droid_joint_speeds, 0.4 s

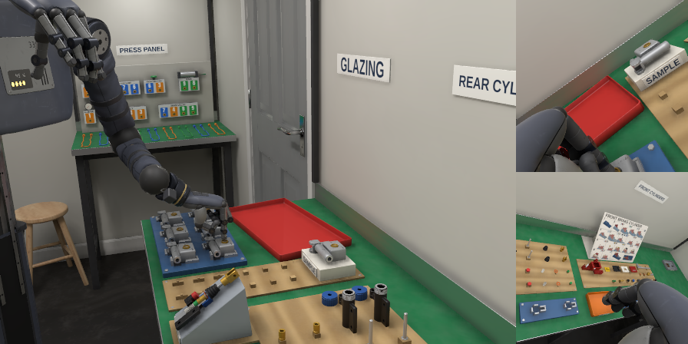R joints 98 59 -66 126 78 -97 63, 460 -217 511, 0 0 -100, 100 0 0, 96, tips 15 -12 123, 21 106 124, 4 106 125, -13 107 122, -28 104 102. L joints -10 29 -34 111 -36 -77 91, 414 267 59, 26 13 -96, -71 -65 -28, 0, tips 21 -44 80, 17 -48 125, 6 -44 74, -10 -40 66, -23 -39 60. Torso joints 875. Base. Camera 1046 -774 566, -43 86 -27, 90 44 -3

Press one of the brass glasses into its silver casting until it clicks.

[0.00, -0.01, -0.01, -0.01, -0.01, 0.00, 0.00, 0.00, 0.000, 0.000, 0.000, 0.000, 0.000, 0.000, 0.000, 0.000, 0.000, 0.000, 0.000, 0.000, 0.000, 0.000, 0.000, -0.02, -0.04, -0.04, -0.16, -0.19, 0.11, 0.16, 1.00, 0.000, 0.000, 0.000, 0.000, 0.000, 0.000, 0.000, 0.000, 0.000, 0.000, 0.000, 0.000, 0.000, 0.000, 0.000, 0.000, 0.000, 0.000, 0.000]
